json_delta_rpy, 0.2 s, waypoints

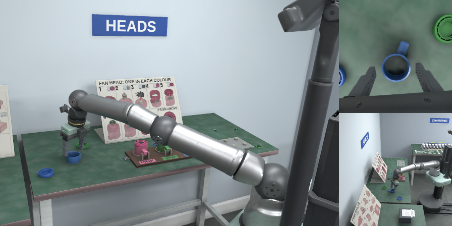R 791 180 51, 20 1 -98, 7 -100 0, 71. Base. Camera -229 933 644, 56 -76 -32, -79 -61 6

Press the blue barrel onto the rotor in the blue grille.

{"arm": {"position": {"x": 0.0, "y": -1.7, "z": -8.1}, "rotation": {"roll": 0.1, "pitch": 0.7, "yaw": 3.6}}, "base": {"forward": -0.1, "left": 0.1, "turn_left": 0.0}}
